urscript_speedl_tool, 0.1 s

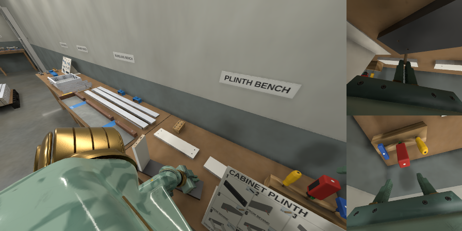R 597 382 175, 33 85 42, -79 0 62, 66. L 119 628 284, 68 67 29, -39 -1 92, 6. Base. Head 52 37. Camera 693, 0 60 80, 100 0 0

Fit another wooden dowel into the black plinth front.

speedl(in_tool([0.000, 0.000, 0.000, 0.00, 0.00, 0.00]), a=5) # right
rq_move(103) # right
speedl(in_tool([0.025, 0.004, 0.024, 0.00, 0.00, 0.00]), a=5) # left
rq_move(255) # left
set_base([0.000, 0.000, 0.00])
set_head([0.00, 0.00])
